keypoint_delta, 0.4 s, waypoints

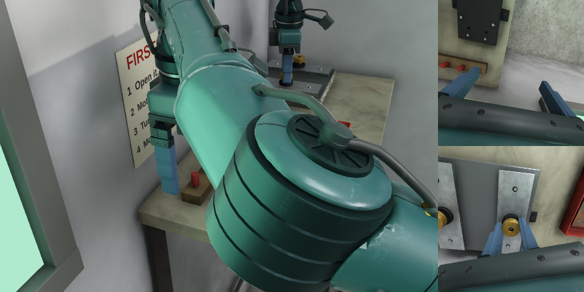R 152 403 959, 0 100 0, -7 0 -100, 29. L -46 318 472, 0 100 0, -41 0 -91, 110. Base. Camera 1317, -2 53 85, 100 3 0

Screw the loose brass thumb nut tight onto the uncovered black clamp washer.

R500500500497500516503500485 L500500500 B500500500
